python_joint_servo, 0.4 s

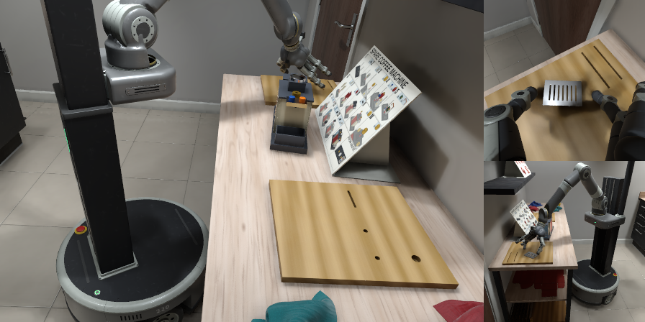R joints -15 42 -19 102 85 30 -24, 765 68 864, 56 26 -79, 44 -90 2, 103, tips 0 -63 176, 30 124 157, 0 63 178, -30 122 159. Torso joints 717. Base. Camera -188 -994 1329, 46 69 -55, 86 -51 8
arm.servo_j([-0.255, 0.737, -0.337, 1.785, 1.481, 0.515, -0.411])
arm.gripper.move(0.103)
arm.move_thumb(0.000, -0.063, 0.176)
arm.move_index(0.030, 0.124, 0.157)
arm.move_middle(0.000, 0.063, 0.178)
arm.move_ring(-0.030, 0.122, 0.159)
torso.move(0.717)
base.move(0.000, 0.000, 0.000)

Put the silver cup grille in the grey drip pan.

arm.servo_j([-0.240, 0.776, -0.317, 1.782, 1.566, 0.509, -0.497])
arm.gripper.move(0.099)
arm.move_index(0.030, 0.123, 0.158)
arm.move_middle(0.000, 0.052, 0.178)
arm.move_ring(-0.030, 0.124, 0.158)
